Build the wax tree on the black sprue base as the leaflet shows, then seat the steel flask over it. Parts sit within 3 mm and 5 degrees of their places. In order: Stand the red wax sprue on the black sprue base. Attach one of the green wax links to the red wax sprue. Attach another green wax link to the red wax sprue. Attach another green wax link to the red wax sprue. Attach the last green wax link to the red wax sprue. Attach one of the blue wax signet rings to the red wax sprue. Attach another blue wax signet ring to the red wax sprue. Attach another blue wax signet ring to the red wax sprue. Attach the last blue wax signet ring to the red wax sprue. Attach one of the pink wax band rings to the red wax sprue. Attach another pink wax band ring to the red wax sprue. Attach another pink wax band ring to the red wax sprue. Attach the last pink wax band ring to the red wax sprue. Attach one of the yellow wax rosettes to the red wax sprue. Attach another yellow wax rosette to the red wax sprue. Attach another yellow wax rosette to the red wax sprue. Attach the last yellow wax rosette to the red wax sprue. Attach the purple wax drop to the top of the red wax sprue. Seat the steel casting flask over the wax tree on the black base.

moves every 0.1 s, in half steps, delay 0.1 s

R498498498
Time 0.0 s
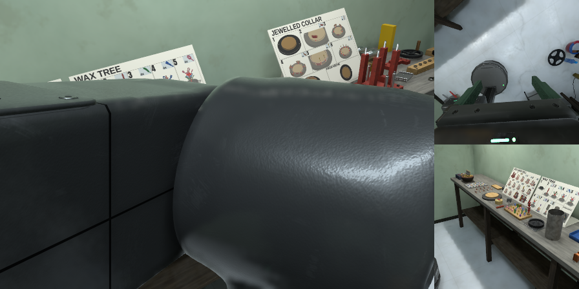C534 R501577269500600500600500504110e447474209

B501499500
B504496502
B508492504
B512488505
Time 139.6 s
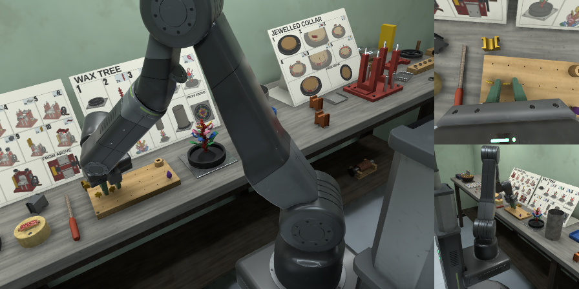C534 R409637417476593529578500563025e482518372

hold
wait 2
R502496501
R502480501
R505464502498500499500
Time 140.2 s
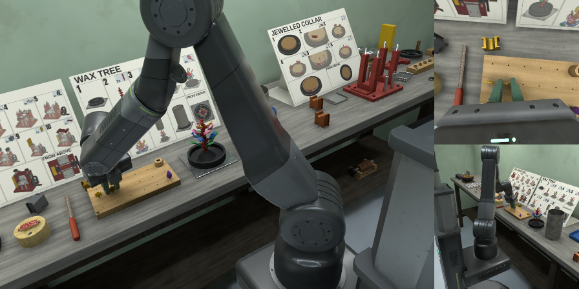C534 R409637417477593529578500563017e482518372

R524456515496506498500
R546458530492514494500
R570458549485524489500
R588456562480532486500
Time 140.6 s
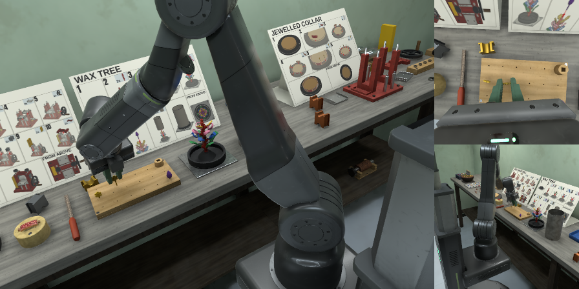C534 R414629421479594527581500559017e489515372

R598458569475540487500
R603460569471544487500
R603462569468546488500
R601462568467548490500
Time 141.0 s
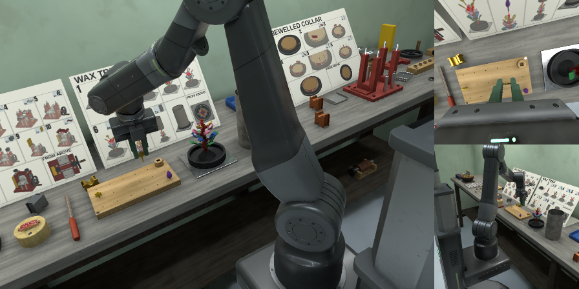C534 R433620434494599513594501535017e498512378

R601464568467546491500
R601466568467544496500
R602466566468544499500
R602466561471540500500
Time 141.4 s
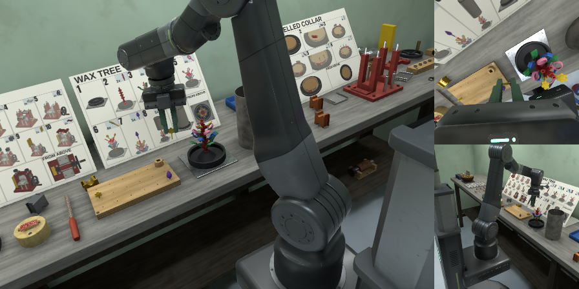C534 R454612449499599490600501502017e503513387

R592470553478532501500
R578478542482524501500
R549498518488516501500
R521516496493510501500
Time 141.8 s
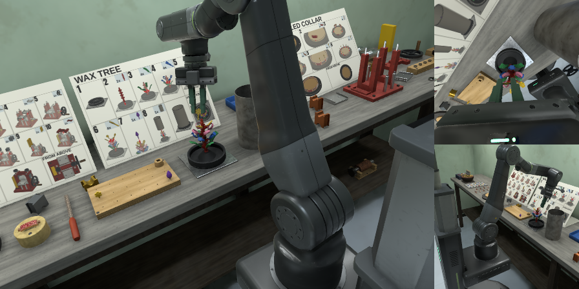C534 R473606461493596473597500477017e508514396

R505514489
R501504494500502500500
hold
hold
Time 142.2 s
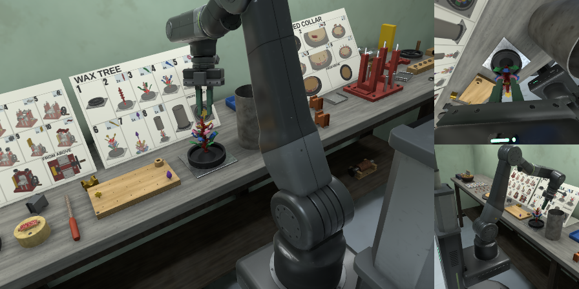C534 R476609460492595470596500473017e509515397

hold
hold
R499500497
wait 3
R500500496
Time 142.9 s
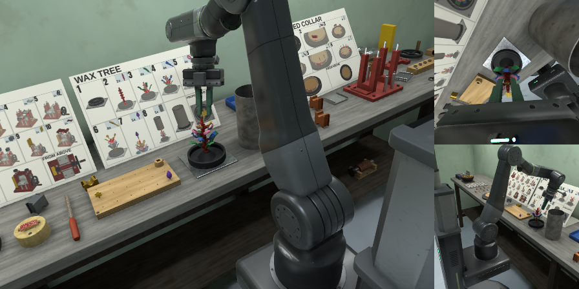C534 R476609460492595470596500473017e509515397

R501502492
R500504491
R500506491
R499506493
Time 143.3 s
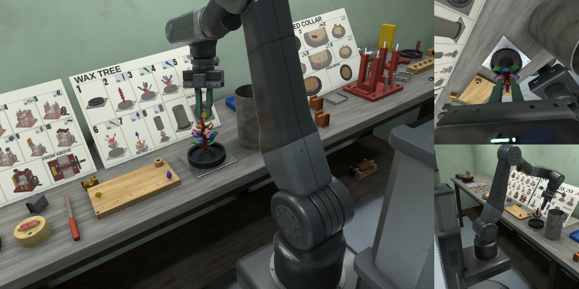C534 R476610459492595470596500473017e509514397

R499506493
R499506493
R501506494
hold
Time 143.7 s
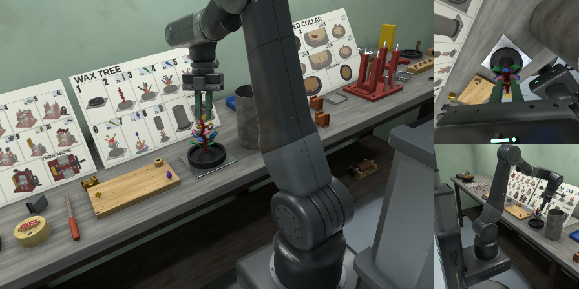C534 R475611458492595471596500473017e509514396

R501500498
hold
hold
hold
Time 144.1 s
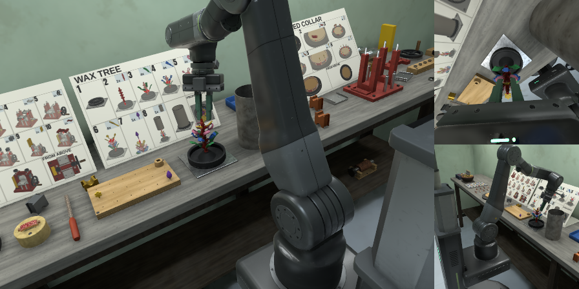C534 R475612457492595470596500473017e509514396

R501500498501500498510
R501500498501500498508
hold
hold
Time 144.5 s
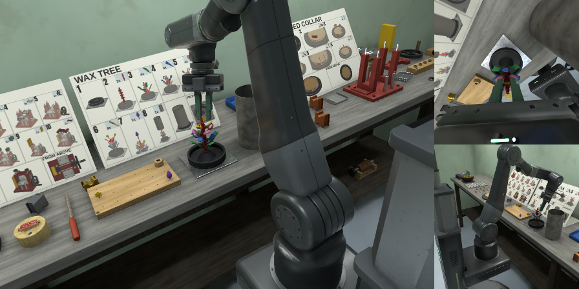C534 R475612458492595471596499473017e508514396

hold
hold
R502488505
R507472519
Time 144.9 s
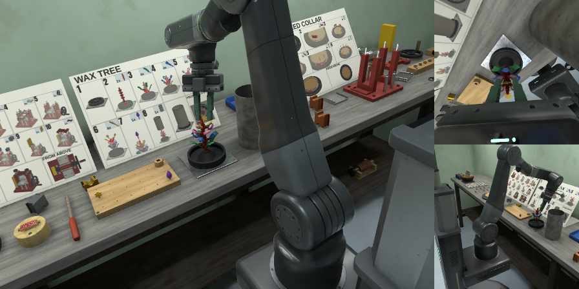C534 R475612458492595471596499473025e508514396

R501464522502498501500
R487470514504496500500
R460484491507492499500
R433502463510486498500
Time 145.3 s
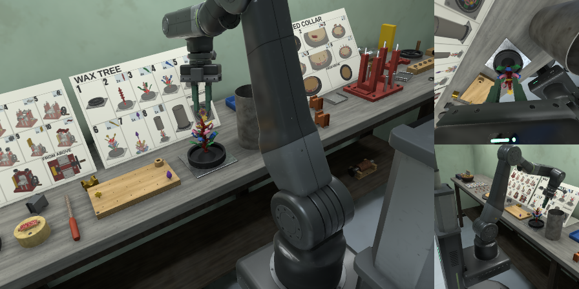C534 R474606461493596472597500475025e508514397

R412516443514482498500
R403524434517480497500
R401526433519478497500
R401528433518476499500
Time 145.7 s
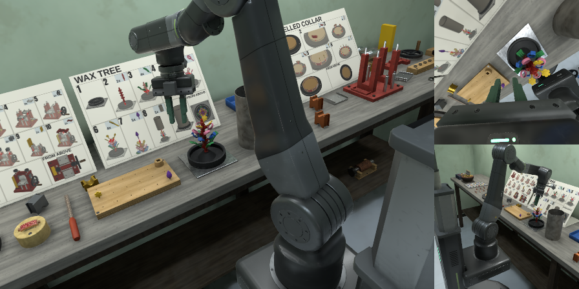C534 R454609449499598482599499488025e503514390

R403528432520474500500
R403528432521474503500
R402530429521474503500
R402530431521474503500
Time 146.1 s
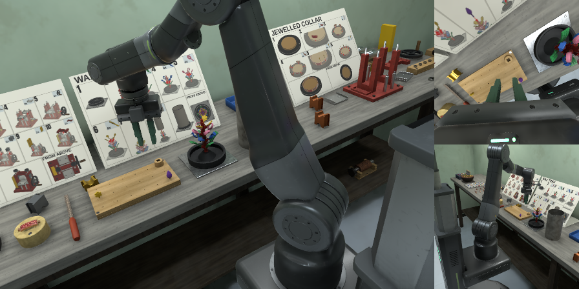C534 R433616435501600497600500507025e495514383

R402530431520474505500
R402532431517476506500
R408532436515480507500
R418530443511484505500
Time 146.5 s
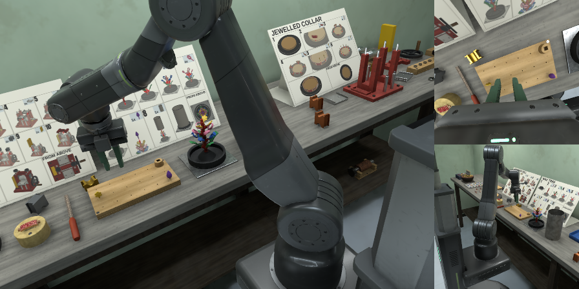C534 R412623420498599511597499525025e485517376

R442530458509488504500
R471536478505492502500
R492530494
R500516500
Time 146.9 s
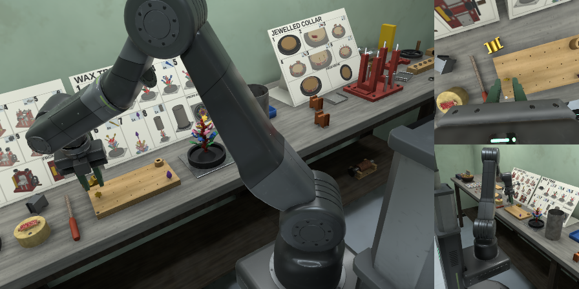C534 R401630413495599516595499533025e476521372

R502502501
hold
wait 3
R504498502
hold
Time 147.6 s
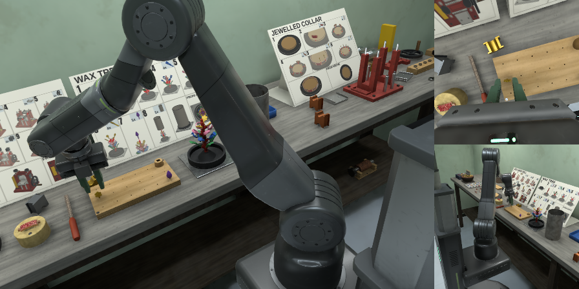C534 R401631413495599516595500533025e475522373

hold
hold
R502512501502500501500
R502526501503500503500
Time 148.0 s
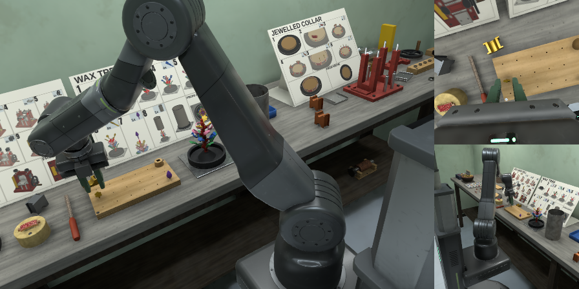C534 R401631413495599516595500533025e475522373

R503528499
R503522499
R502512501
R502504501500500500475
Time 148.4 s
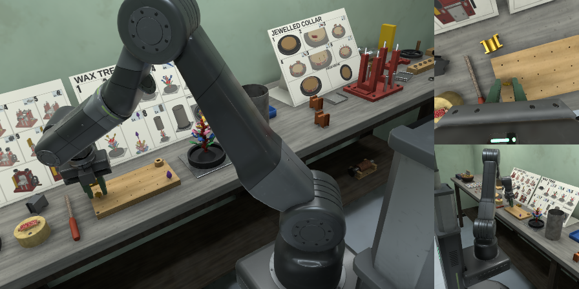C534 R401637413494598517595501533025e473523373

hold
hold
hold
hold
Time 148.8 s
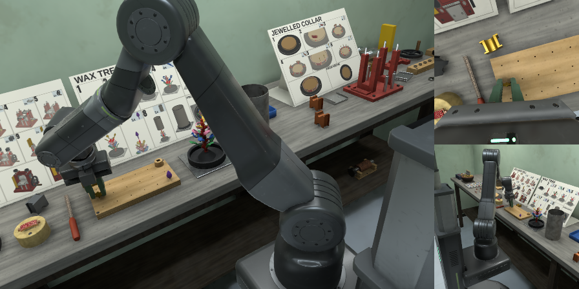C534 R401637413494598517595500533017e472524373

hold
R503496499
R503478499
R506460501500498500500
R524454515496492498500
R549456533489484495500
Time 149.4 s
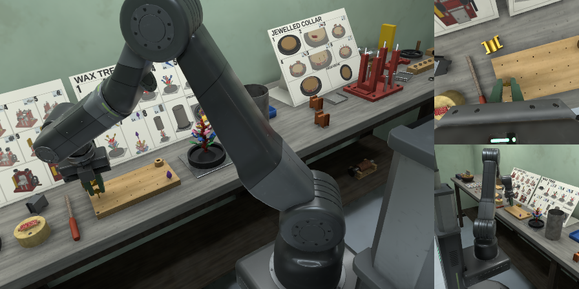C534 R402633413494598517594500533017e474522373

R575456552482474492500
R594454564475464487500
R602454570471456481500
R606456572471450476500
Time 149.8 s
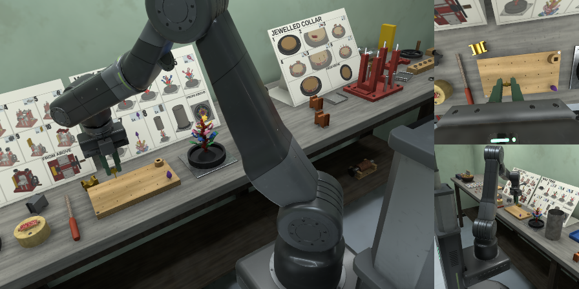C534 R416624423497600504587501550017e485517378

R609456574471448472500
R611456574472446470500
R615456576474444466500
R616458574479446464500
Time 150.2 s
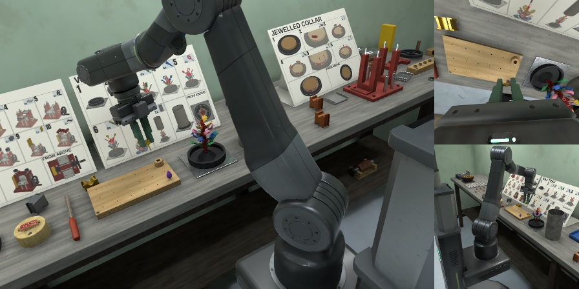C534 R438614439517597486562500578017e488518388

R606462566486456467500
R593472551492466474500
R570494530495476482500
R548514511499486488500
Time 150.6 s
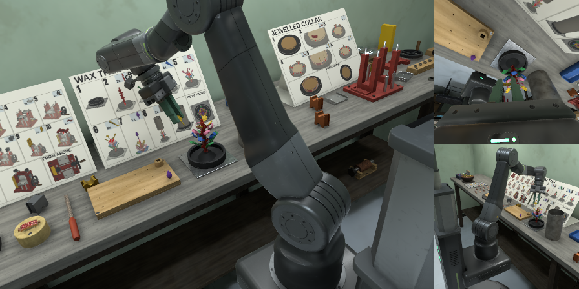C534 R460607453542589484534501594017e489520395

R524514500501494494500
hold
R501500498
hold
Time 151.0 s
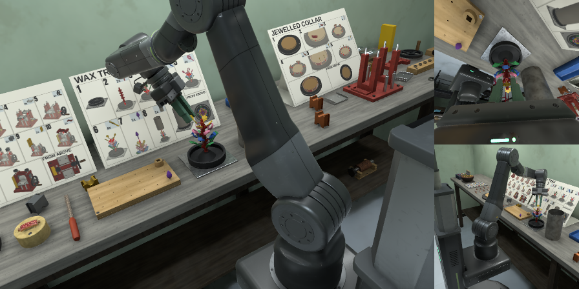C534 R466609454548587486527500596017e490520396

hold
hold
hold
R501498498
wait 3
R503502497503498499500
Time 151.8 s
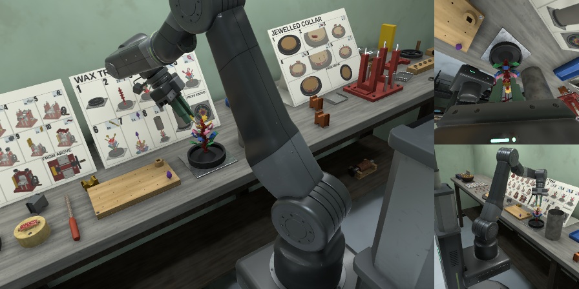C534 R466609454548587486528500596017e490520396

R506504496504496500500
R508504497
R510506498
R507508499
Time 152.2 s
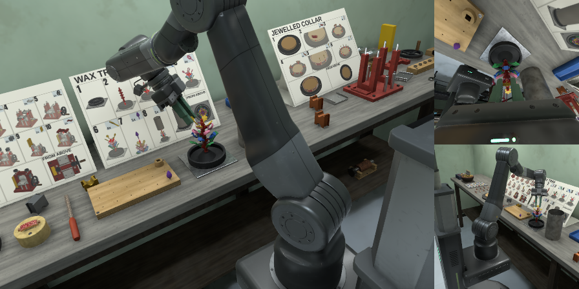C534 R467610454548587489526498597017e490519395

R508506497
R508506497
R506506496
hold
